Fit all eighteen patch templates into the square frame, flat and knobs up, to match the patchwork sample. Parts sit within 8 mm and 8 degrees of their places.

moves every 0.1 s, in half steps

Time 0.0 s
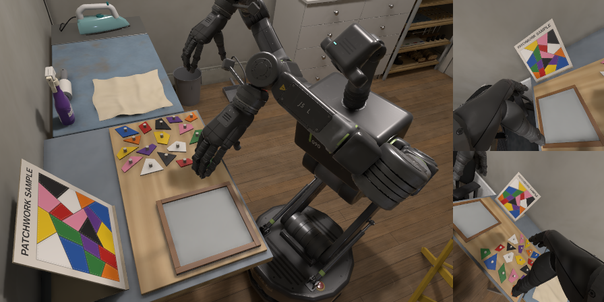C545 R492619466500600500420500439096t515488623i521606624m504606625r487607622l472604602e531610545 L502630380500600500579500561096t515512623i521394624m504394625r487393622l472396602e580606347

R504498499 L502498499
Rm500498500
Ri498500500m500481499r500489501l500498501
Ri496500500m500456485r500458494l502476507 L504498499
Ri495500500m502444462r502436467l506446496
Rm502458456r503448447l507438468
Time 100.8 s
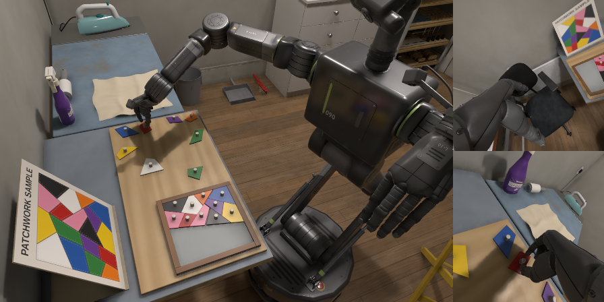C545 R431693482500600500427500568010t515529625i515564626m506543574r490540566l479539559e497621524 L574605331500600500579500561096t515512623i521394624m504394625r487393622l472396602e652602320

R502516499t500505500i501493500
R502508499t500505500i500494500
Rt500505500i500493500
R501500502t500503500i500497500
Rt500504499i501494498m500500499
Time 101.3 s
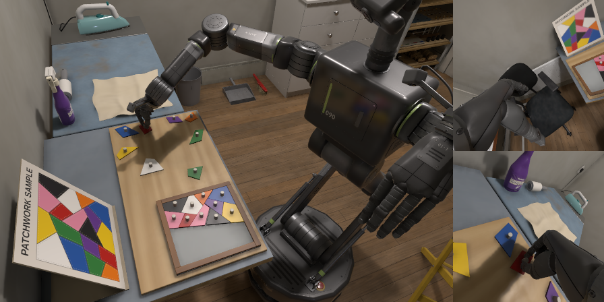C545 R431695482500600500427500568002t515534625i516558627m506543574r490540566l479539559e497621524 L574605331500600500579500561096t515512623i521394624m504394625r487393622l472396602e652602320

Rt501506498i502492497m500500497r500500497l500500497
Rt501508497i502492497
R502500499t500509498i501491498m500500497r500500497
R502498499t500508498m500500497r500500497l501501498
R502494499
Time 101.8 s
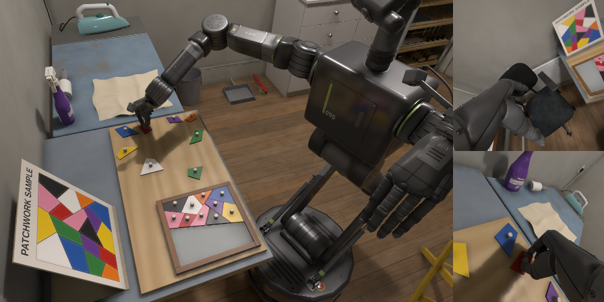C545 R431695482500600500427500568001t515534625i516556627m507544570r490540562l479540556e497621524 L574605331500600500579500561096t515512623i521394624m504394625r487393622l472396602e652602320

R502488499m500500497r500501498l500501498
R502478499
R505468496
R512460485500496500500t501508498m500501499r499501498l500500499
R524458471500492500500e504482505
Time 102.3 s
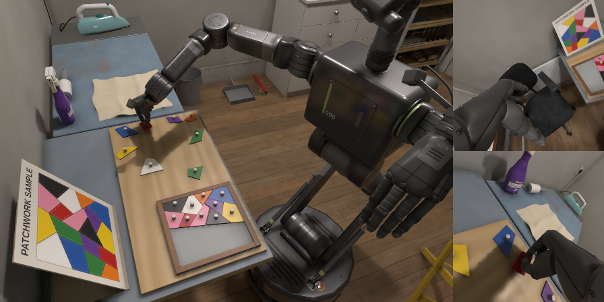C545 R432691482500600500426500568001t515534625i516556627m507544567r490541560l478541554e498620525 L574605331500600500579500561096t515512623i521394624m504394625r487393622l472396602e652602320

R543466445500484500500e498482494
R560474422500478500500
R576486400500472500500
R583492391500468500500
R586498388500468500500e479488457
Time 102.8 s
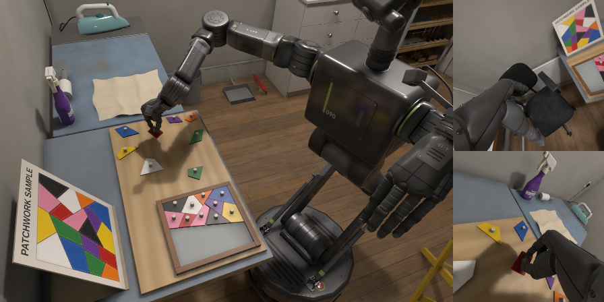C545 R444685466500600500417500555002t515534625i516556627m507545567r490542559l478541553e496618521 L574605331500600500579500561096t515512623i521394624m504394625r487393622l472396602e652602320

R588498387500468500500
R586498388499468498500
R588496385499466498500
R588498387499466498500e478492417
R588498387500468500500e480490410
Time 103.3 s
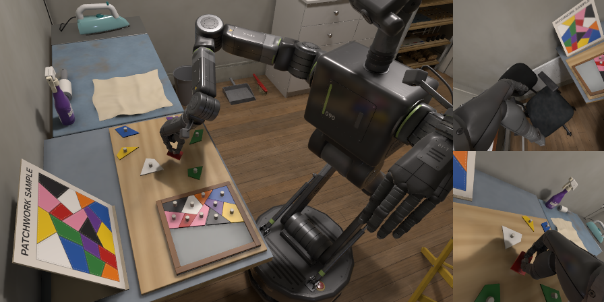C545 R467685437500600500404500529002t515534625i516556627m507545567r490542559l478541553e491616506 L574605331500600500579500561096t515512623i521394624m504394625r487393622l472396602e651603320

R586498388500468500500e483490402
R587500390500468500500e488498398
R587498390499466498500e495498398
R588496387497466499500e502496394
R587500390499468498500e506500394
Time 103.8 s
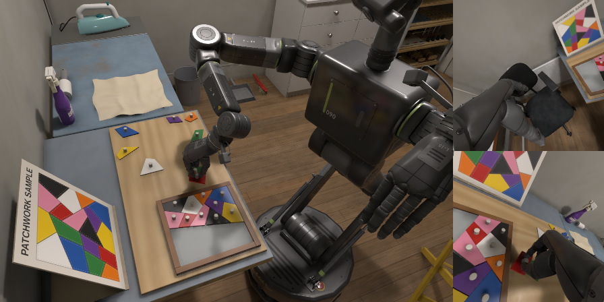C545 R488685411500600501400500502002t515534625i516556627m507545567r490542559l478541553e489614482 L574605331500600500579500561096t515512623i521394624m504394625r487393622l472396602e652602320

R588500387498468501500e514502387
R585498390498468501500e522502391
R586498392498468501500e528502395
R581500398499470498500e532506402
R574506407499472498500e532510415
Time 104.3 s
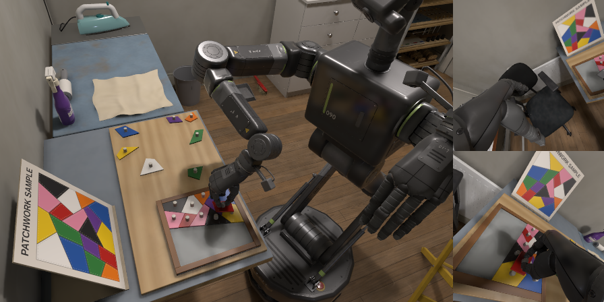C545 R508686385500600500403500476002t515534625i516556627m507545567r490542559l478541553e495615456 L574605331500600500579500561096t515512623i521394624m504394625r487393622l472396602e652602320

R556510428500478500500
R537514453498484501500
R518520479
R507522496
R501516502
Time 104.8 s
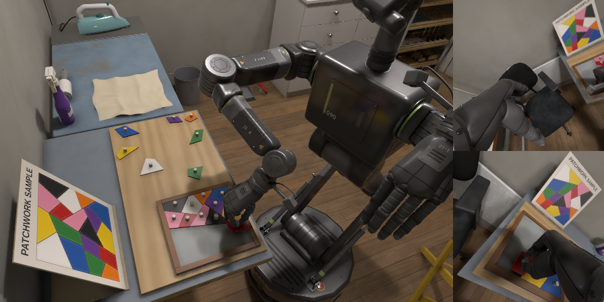C545 R517690374500600500406500465002t515534625i516556627m507545567r490542559l478541553e499618446 L574605331500600500579500561096t515512623i521394624m504394625r487393622l472396602e652602320

hold
hold
hold
Rt502508498
hold
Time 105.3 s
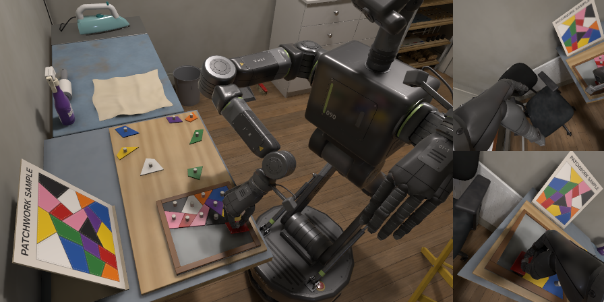C545 R517691373500600500406500465002t515534625i516556627m507545567r490542559l478541553e499619446 L574605331500600500579500561096t515512623i521394624m504394625r487393622l472396602e652602320

hold
R498498507
hold
hold
hold
R499502503
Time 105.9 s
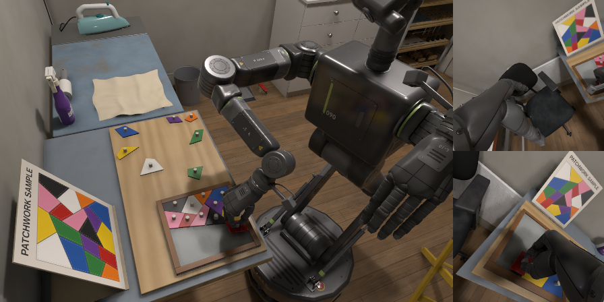C545 R517691374500600500406500465002t515534625i516556627m507545567r490542559l478541553e499619446 L574605331500600500579500561096t515512623i521394624m504394625r487393622l472396602e652602320

R498506501
R501512502
R501512502
R504508507
R505502509
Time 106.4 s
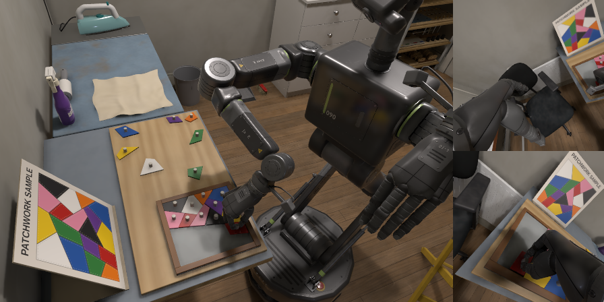C545 R517693374500600500406500465002t515534625i516556627m507545567r490542559l478541553e499621446 L574605331500600500579500561096t515512623i521394624m504394625r487393622l472396602e652602320

R505500509
R502502506
hold
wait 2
R499498504t501504499i501495499
Rt500499500i500499500
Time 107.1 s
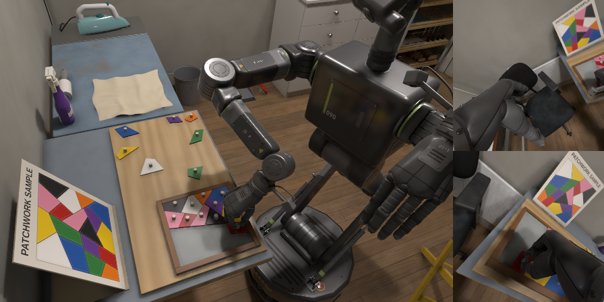C545 R517694375500600500406500465002t515534625i516556627m507545567r490542559l478541553e499621446 L574605331500600500579500561096t515512623i521394624m504394625r487393622l472396602e652602320

R499496504i500501500
R501494502t500498500i500502500
R501486502t500498500i500502500
R499478504t500497500i500504500e502482499
R494464519500504500500t500493499i498515499m500499503r500500502l500500502
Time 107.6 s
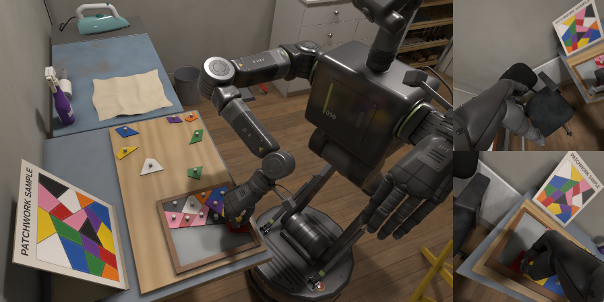C545 R517692375500600500406500465006t516530625i516556627m507545567r490542559l478541553e499620447 L574605331500600500579500561096t515512623i521394624m504394625r487393622l472396602e652602320

R485458535500508500500t499490499i498517497m500499505r500499505l501498503
R471464565500516500500t500494499i499512497m500500505
R457476591500522500500t500499500i500503499m500500502r500499505l501499504
R447488611500528500500t500503500i500498501m500500502r500500502e466488592
R443494623500532500500m500500502r500500502l500500502e469490601
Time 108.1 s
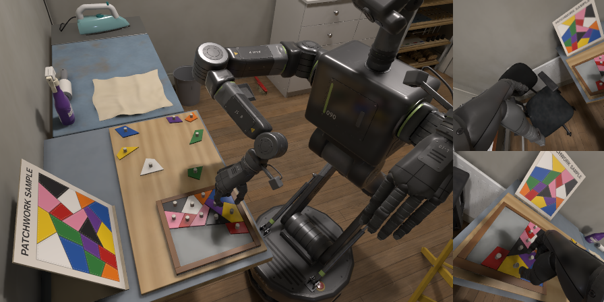C545 R510685390500600500402500478018t515524624i515570625m507544572r490540565l479539558e493615460 L574605331500600500579500561096t515512623i521394624m504394625r487393622l472396602e652602320

R442498628500534500500l500500501e476492608
R442498628500532500500t500501500m500500502e482494614
R440498628500532500500e491498615
R440502628502532499500e497502620
R440498626502532499500e505504625
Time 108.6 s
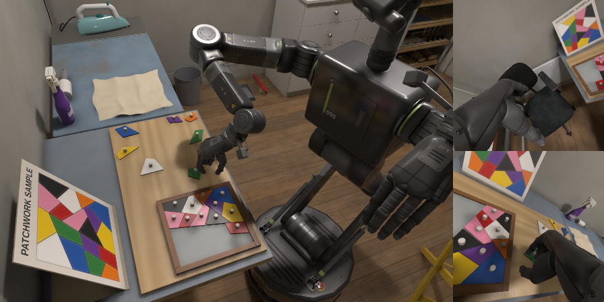C545 R495685420500600499400500505016t515525624i515568626m507543574r490541566l479539559e489614487 L574605331500600500579500561096t515512623i521394624m504394625r487393622l472396602e652602320

R440498626502532499500e515508624
R442498626501532502500e523508623
R442498626501532502500e533510620
R442500628500534500500e541512619
R442496626500534500500e549514612
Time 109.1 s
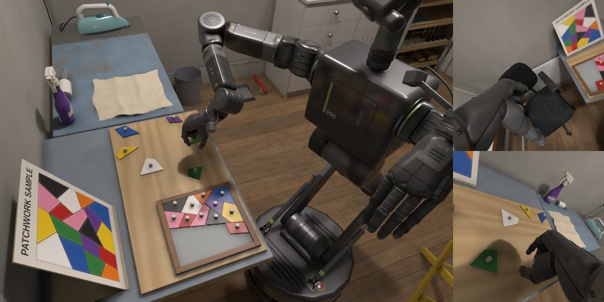C545 R481685449500600499405500531016t515526624i515568626m507543574r490541566l479539559e494616517 L574605331500600500579500561096t515512623i521394624m504394625r487393622l472396602e652602320

R442500626502532499500
R441500624503532501500
R440500626501532502500
R441500624501532502500
R444506619500532500500
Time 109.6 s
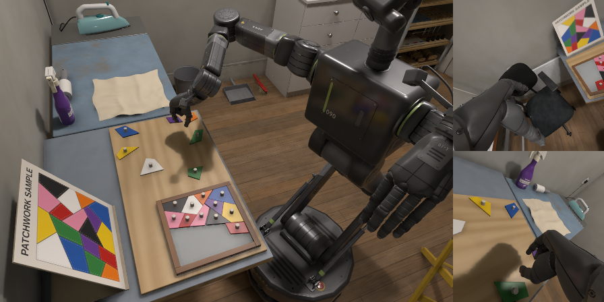C545 R467686476500600500415500553016t515526624i515568626m507543574r490541566l479539559e508621540 L574605331500600500579500561096t515512623i521394624m504394625r487393622l472396602e652602320

R450514606502528499500
R460524581502522499500
R475530555501514502500
R488522525
hold
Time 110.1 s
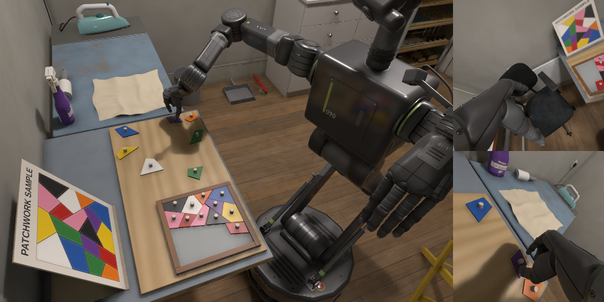C545 R457691497500600500426500567016t515526624i515568626m507543574r490541566l479539559e514624547 L574605331500600500579500561096t515512623i521394624m504394625r487393622l472396602e652602320

hold
hold
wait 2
R501498496
hold
R501498496
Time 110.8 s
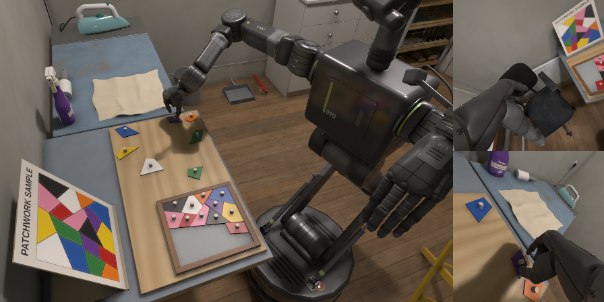C545 R457691496500600500426500567016t515526624i515568626m507543574r490541566l479539559e514624546 L574605331500600500579500561096t515512623i521394624m504394625r487393622l472396602e652602320

hold
hold
R502500499500502500500
R502502499t500503500i500495500
R500512500500500500500t500504500i500494500
R499520498t500504500
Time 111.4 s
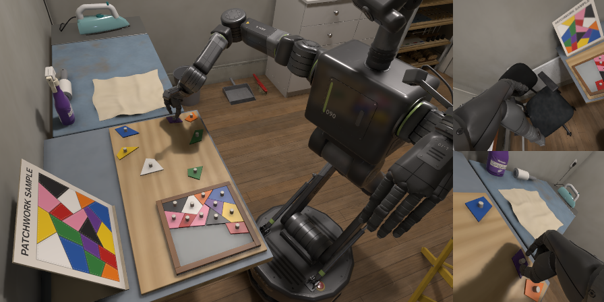C545 R457693496500600500426500568011t515528624i515564626m507543574r490541566l479539559e514624546 L574605331500600500579500561096t515512623i521394624m504394625r487393622l472396602e652602320

R499522498t500504500i501494500
R499514498t500504500i501494500
R500506500t500504500i501494500
Rt500504500i501494500
R502500499t500504500i501494500
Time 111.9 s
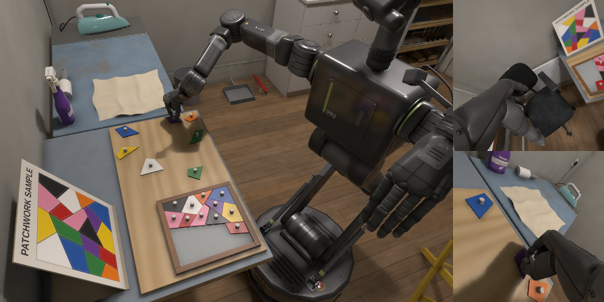C545 R457695496500600500426500568003t516533625i516557626m507543574r490541566l479539559e513624545 L574605331500600500579500561096t515512623i521394624m504394625r487393622l472396602e652602320

Rt500502499i501496498
Rt500505498i501494497m500500497r500500498l500501498
Rr500500497l501500497
Rt500508498i500493498m500500497
Rm500500497r500500497l501501498
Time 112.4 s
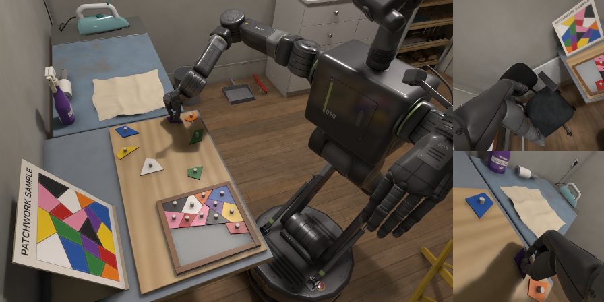C545 R457696496500600500426500568002t515533624i516556625m507544572r490540563l479539557e513624545 L574605331500600500579500561096t515512623i521394624m504394625r487393622l472396602e652602320

R499492498i501492498m500500497r500500497l500501498
R499486498
R501474497500498500500m500500497r500501498l500501498
R502466495500494500500
R507460483500488500500
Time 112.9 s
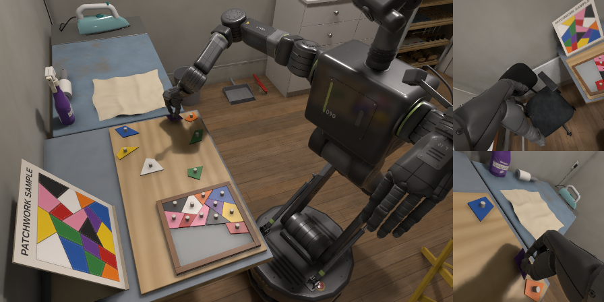C545 R457691495500600500425500566002t515534624i516556626m507544567r490541560l479541554e514624546 L574605331500600500579500561096t515512623i521394624m504394625r487393622l472396602e652602320

R514462466500476500500
R523468437502458499500
R531478413502440499500
R538486394500426500500
R541494386500420500500
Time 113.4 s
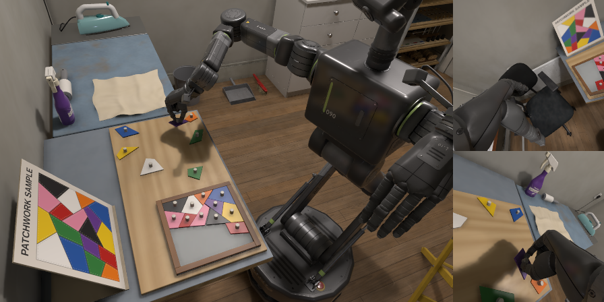C545 R464685478500600500404500529001t515534624i516556626m507544567r490541560l479541554e513623545 L574605331500600500579500561096t515512623i521394624m504394625r487393622l472396602e652602320

R543498384500418500500e478488478 Le500502500
R544498381500416500500
R542498382497416499500
R544498381497416499500
R544500381497416499500e461482454
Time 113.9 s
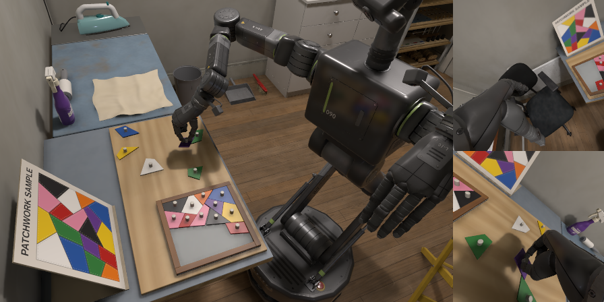C545 R475685451500600500407500462001t515534624i516556626m507544567r490541560l479541554e507621538 L574605331500600500579500561096t515512623i521394624m504394625r487393622l472396602e652602320

R542498382498418501500
R540498383498418501500
R542498382500418500500
R542498382499416498500
R542498382499416498500t502507499r500500499e457474405
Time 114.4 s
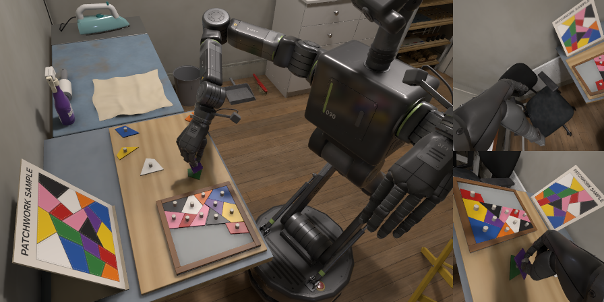C545 R485685423500600501452501412002t515534624i516556626m507544567r490541560l479541554e497616522 L574605331500600500579500561096t515512623i521394624m504394625r487393622l472396602e652602320

R542498382497416499500e460472395
R542498382497418499500
R540500383498418501500
R538498383498418501500
R540498383498416501500
